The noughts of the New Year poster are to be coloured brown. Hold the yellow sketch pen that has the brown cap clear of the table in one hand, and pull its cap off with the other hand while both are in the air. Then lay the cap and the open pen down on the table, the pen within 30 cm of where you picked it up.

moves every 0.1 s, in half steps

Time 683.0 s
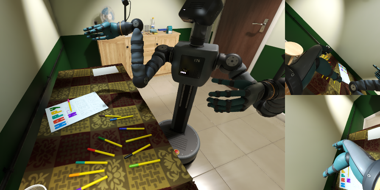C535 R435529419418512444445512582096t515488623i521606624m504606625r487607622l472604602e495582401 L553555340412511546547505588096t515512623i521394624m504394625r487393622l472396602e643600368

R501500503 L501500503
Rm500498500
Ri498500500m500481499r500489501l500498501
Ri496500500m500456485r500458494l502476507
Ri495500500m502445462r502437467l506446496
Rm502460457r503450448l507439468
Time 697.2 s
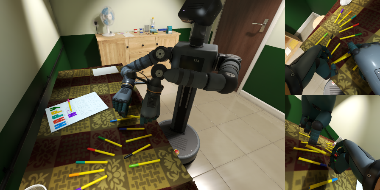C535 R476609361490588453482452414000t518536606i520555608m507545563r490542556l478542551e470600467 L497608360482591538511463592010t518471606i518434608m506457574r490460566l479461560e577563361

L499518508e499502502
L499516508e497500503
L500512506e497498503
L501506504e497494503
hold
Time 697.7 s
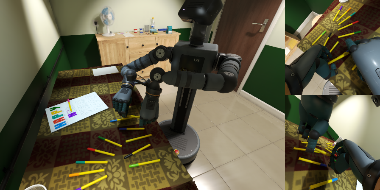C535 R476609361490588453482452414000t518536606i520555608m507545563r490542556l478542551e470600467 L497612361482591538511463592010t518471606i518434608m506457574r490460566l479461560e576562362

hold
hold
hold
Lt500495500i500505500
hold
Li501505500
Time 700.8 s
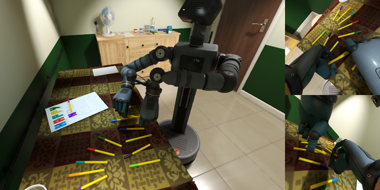C535 R476609361490588453482452414000t518536606i520555608m507545563r490542556l478542551e470600467 L497612362482591538511463592008t518470606i519437608m506457574r490460564l478460558e576562362

L501504503i498500500r500500502l500500501
Rt502509496i501490494r500501499 L502504505r500500502
L503502503
Ll501501501
hold
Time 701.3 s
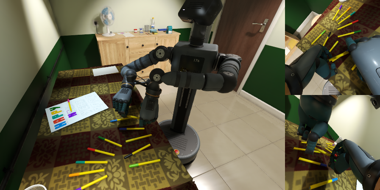C535 R476609361490588453482452414000t518536606i519554608m507545563r490543556l478542551e470600467 L496613362482591538511463592008t517470606i518437608m506457574r490460566l479461559e576562362

hold
Lt500495500i500505500
hold
Li501505500
Lt500498500i501505500
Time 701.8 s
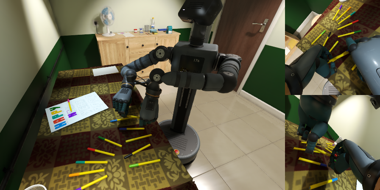C535 R476609361490588453482452414000t518536606i519554608m507545563r490543556l478542551e470600467 L496613362482591538511463592001t517465606i518441608m506457574r491460566l479461560e576562362

Li501505500
Lt500498500i500505500
Lt500501500i500501499
Lt501498498i501504497m500500499r500500499l500500499
Lt501494496i501507495m500500497r500500497l500500497
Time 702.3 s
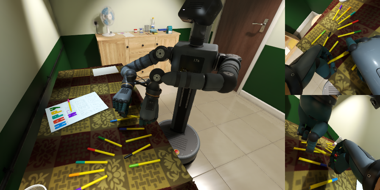C535 R476609361490588453482452414000t518536606i519554608m507545563r490543556l478542551e470600467 L496613362482591538511463592000t518465606i519446608m507457573r491460565l479461559e576562362

Lt501491495i502509495m500500497
Lm500500497r500500497l501500497
Lt501490496i501508496m500500497r500500497l501499497
Lm500500497
Li501508496m500500497r499500497l500500498
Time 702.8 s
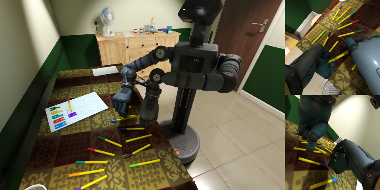C535 R476609361490588453482452414000t518536606i519554608m507545563r490543556l478542551e470600467 L496613362482591538511463592000t518462605i519448607m507456568r491460561l479460555e576562362

Lt501491496i502508496m500500497r499500497l500500498
Rt500510495 Lt501496498i501504498m500500499r500500499l500500499
Lt500501500i500499500m500500502r501500502l500500501
Lt500502500i499497501m500500502r501500502
Lt500503500i499497500m500500502
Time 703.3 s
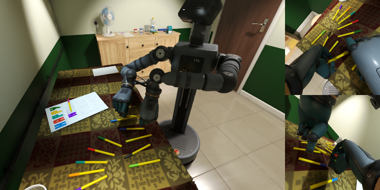C535 R476609361490588453482452414000t518536606i519554608m507545563r490543556l478542551e470600467 L496613362482591538511463592000t517463606i519447608m507456566r491460561l479460554e576562362

Lt500503500i499497499m500500502
Lt500503500i500497499
Lt500508500i499489500m500501503r499500502l500500502
Lt500506500m500501504r499499503l500500503
Lt500503501r499499503l500501504
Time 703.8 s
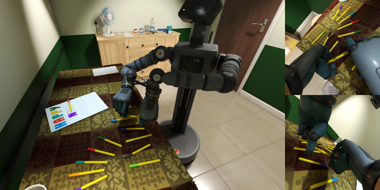C535 R476609361490588453482452414000t518536606i519554608m507545563r490543556l478542551e470600467 L496613362482591538511463592009t517471606i518436607m507457570r490460563l479460557e576562362

Lm499500504r500500502
L504496501r500500502l500500502
L505492498r500500502
L505490498
hold
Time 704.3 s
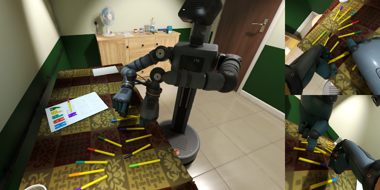C535 R476609361490588453482452414000t518536606i519554608m507545563r490543556l478542551e470600467 L497611361482591538511463592009t517470607i518435607m506457573r490460566l478461559e576562362

L502498501
Lm500499501
hold
L502498501499502496500
L501494503500504487500
L501492503499504485500
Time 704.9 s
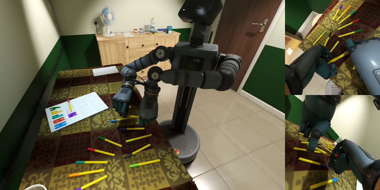C535 R476609361490588453482452414000t518536606i519554608m507545563r490543556l478542551e470600467 L497611361486591539511463592010t517470607i518435607m506456574r490460566l478461559e574561363

L502494501497504484500
L504496501498502489500
hold
hold
hold
Lt500495500i500505501
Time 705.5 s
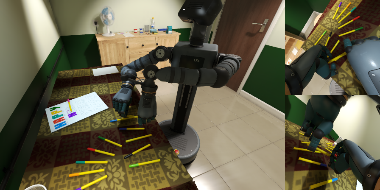C535 R476609361490588453482452414000t518536606i519554608m507545563r490543556l478542551e470600467 L497610361494592538509463592010t517470607i518435607m506456574r490460566l478461559e570559366

hold
Li500505500
Li501506500
Li501506500
Lt500499500i501506500
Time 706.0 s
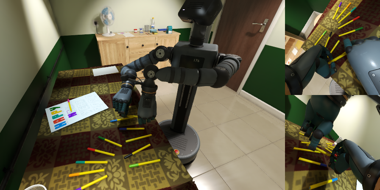C535 R476609361490588453482452414000t518536606i519554609m507545563r490543556l478542551e470600467 L497610361494592538509463592001t517465607i519443609m506456574r490460566l478461559e570559366

Lt500498499i500501499
Lt500497500
Lt500499499i500504498
Lt500497497i501509496m500500497r500500498l501500498
Lt501495496i502510495r500500497
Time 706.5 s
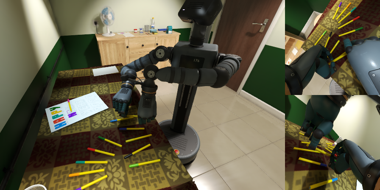C535 R476609361490588453482452414000t517536606i519555609m507545563r490543556l478542551e470600467 L497610361494592538509463592000t517464607i519445608m506456574r490460566l478461559e570559366

Lt501493496m500500497l501500497
Lt501491496i502509496m500500497r500500497
Lt500490495i501509495m500500497r500500497l500500498
Lt501489494i501510494m500500497r500500497l500500498
Lm500500497r500500497l500500498
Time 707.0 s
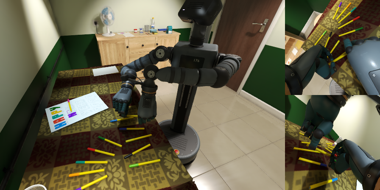C535 R476609361490588453482452414000t517536606i519555609m507545563r490543556l478542551e470600467 L497610361494592538509463592000t517464606i519446608m506456569r490460561l479461556e570559366

hold
R499498502 Lt501490495m500500497r500499497l500499498
R495498502
R489498502 Lm500500497l500499498
R485498501
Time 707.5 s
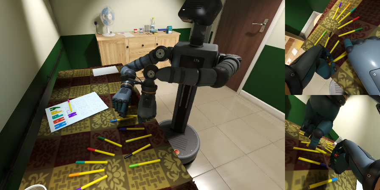C535 R475609362490588453482452414000t518536606i519555609m507545563r490543556l478542551e470599467 L496610362494592538510463592000t518464606i519447608m506456564r490459557l479460552e570559367

R480498502 Lm500499498r499499499l500499499
R480498502
R469500504
R454500505502502501500 Lr500498499
R440502503506500500500
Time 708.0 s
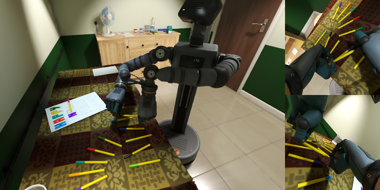C535 R466609362490588454481453414000t518536606i519555609m507545563r490543556l478542551e469595470 L497610361494592538509463592000t518464606i519447608m506455562r490458556l478459551e570559366

R429504499515494499500
R423508497522492497500 L503500503497504501500
R422510494527492496500t500509495i502489492 L501502511495508502500
R424512493531490496500 L502504520492514504500
R425512491531488496500 L502504526489520507500
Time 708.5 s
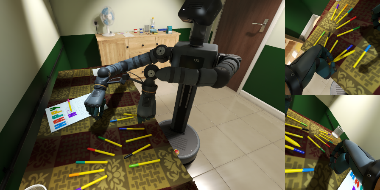C535 R447612361494595471485470406000t518536606i519555609m507545563r490543556l478542551e465590459 L497611363495593536514465593000t518464606i519447608m506455562r490457556l478459551e571559366

R429512490528488497500 L500504530489524509500
R437514493526490498500 L502506532487526508500
R448522497522492499500 L501506534486528510500
R466536499515496499500 L500506538486530510500
R483544500508498501500 L501508540484530509500
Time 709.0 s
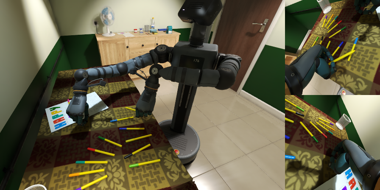C535 R429619360501600495495495400000t517536606i519555609m507545563r490543556l478542551e467584438 L496613372495597524542481589000t517464606i519447608m506455562r490457556l478459551e574559363

R495540502 L501508540483530511500
R501526503 L501508540483532511500e506518494
R503512503 L501508539484530509500e501528496
R504502501 L503516535487526508500e504532495
Re502498494 L502532524491520507500e503548497
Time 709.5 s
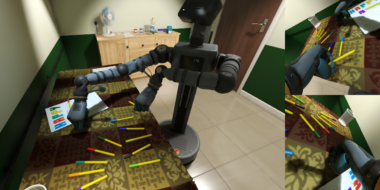C535 R428626360500600497496497400000t517536606i519555609m507545563r490543556l478542551e467586437 L495616381491599511564497577000t518464606i519447608m506455562r490457556l478459551e576564362

L501546515494512504500e505564498
L502544507e504560501
L501530503
L502514501499500502500
hold
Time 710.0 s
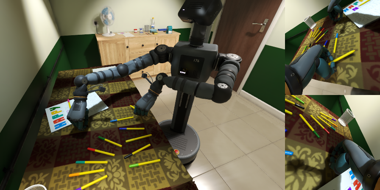C535 R428626360500600497495497400000t517536606i519555609m507545563r490543556l478542551e467586437 L495626384489599508570502571000t518464606i519447608m506455562r490457556l478459551e576575362

hold
R504506501 L503506499
R504512501t499509496 L503512499
R504512499 L502512501
R504510499 L502510501500498500500
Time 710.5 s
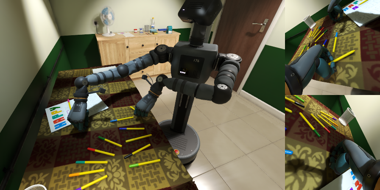C535 R428628360500600496495496400000t517536606i519555609m507545563r490543556l478542551e468587436 L495628383489599508570502571000t518464606i519447608m506455562r490457556l478459551e576576362

hold
Rt500507497i502491494 Lt501492496i502507496
Rt500502499i501497498 Lt500497499i500503499
Rt500499500i500501500 Lt500501500i499500500
Rt500499500 Lt500502500i499499500
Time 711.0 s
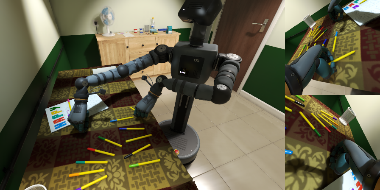C535 R428629359500600497495497400000t517535606i519555609m507545563r490543556l478542551e468587436 L495629383489599508570502572000t518465607i519446609m506455562r490457556l478459551e576576362

Rt500498500i499502500 Lt500503500i500498499
Rt500497501i499503500 Lt500503500i500497500
Rt500494500i499507499m500500502r500499501l500499501 Lt500506500i499491499m500501504r500501502l500501502
Ri499507499m500499506r500499502 Lt500504500m500502507r500502506l500501503
Rt501499499r500498506l501498505 Lt500501500m500502508r500501503l501503504
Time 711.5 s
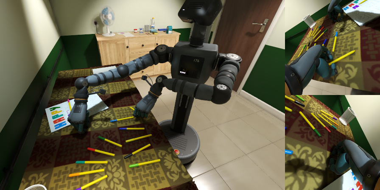C535 R428629359500600497495497400008t517530606i518561608m507545564r490542556l478541551e468587436 L495628383489599508570502572007t518470606i518440608m506456565r490457557l478459552e576576362

Rt501501500m500500506r500499504l501499504 Lm500500506r500502506l501501505
Rm500500506l501498504 L504500501m500499505r500501505
Rr500498503l500500504 Ll500499503
Ri500499500r500498503 Lr500500502l500500502
Rr500499503l501500502 Lm500500501
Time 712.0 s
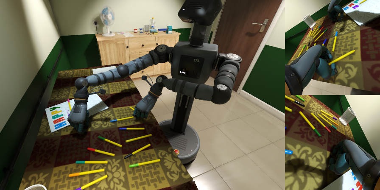C535 R428629359500600497495497400009t518530606i518564608m507544573r490539563l478539558e468587436 L495629383489599508570502572008t518470607i518437608m506456574r490459565l478460559e576576362

Rl501500501 Lr500500501
R503496503r500501501 L502496501
R503482503r500501501 L502482501
R505464504r500501501 L502464501
R506448506496500501500m500500501 L504448501499500504500
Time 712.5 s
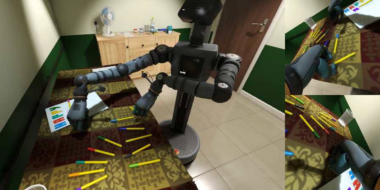C535 R428624360500600496495496400008t518530606i518563608m507544574r490540565l479539559e467586437 L495623383488599508570502572008t518470607i518437608m506457574r490459566l478461559e576574362

R505436510491500501500t500497500i500503500r500500501 L506438502497500509500t499503500i499497500
R505436521482500502500t499492502i499508500 L505438504493500519500t499508500i499492500
R505438529472500503500t499490501i499510500 L506440502491500526500t499510501i499490500
R505442534469500504500t499492501 L508442503492500529500t499508501
R508446532469500504500t499496499 L508446503491500531500t499504500
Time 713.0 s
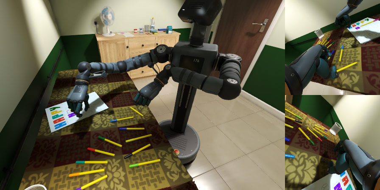C535 R429607365497597474496474404024t517520607i517574608m507544574r490540566l479539559e464586451 L495607384467594501567522571023t516480607i517426608m506457574r490459566l478461559e581568359

R507452528472498503500 L508452503493500527500
R507458523476498502500 L506460502492500523500t500500499
R504468518483500500500e499502516 L504468499494500517500e510508495
R504478514487500500500e500496523 L504478501495500513500
R506488506 L504488501
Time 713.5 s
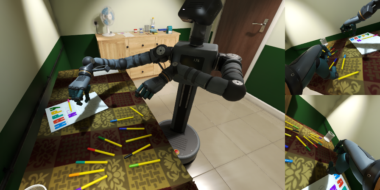C535 R429598370496590457497457410024t516519607i517574608m507544574r490540566l479539559e464587463 L496598384451587496562538569024t516480606i517426608m506457574r490459566l478461559e584569357

R503494503497500501500
hold
hold
R503500503
hold
hold
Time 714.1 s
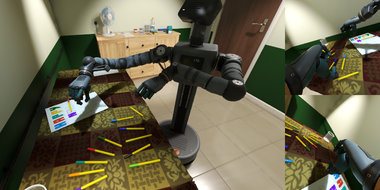C535 R429597370495590457497456410024t516519607i517574608m507544574r490540566l479539559e464586464 L496597384451587496562538569024t516480606i517426608m506457574r490459566l478461559e584569357

hold
hold
hold
hold
hold
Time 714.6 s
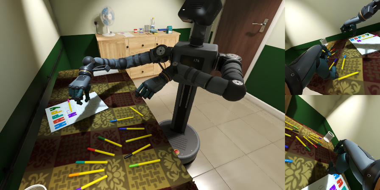C535 R429597370495590457497457410024t516519607i517574608m507544574r490540566l479539559e464586464 L496597384451587496562538569024t516480606i517426608m506457574r490459566l478461559e584569357

hold
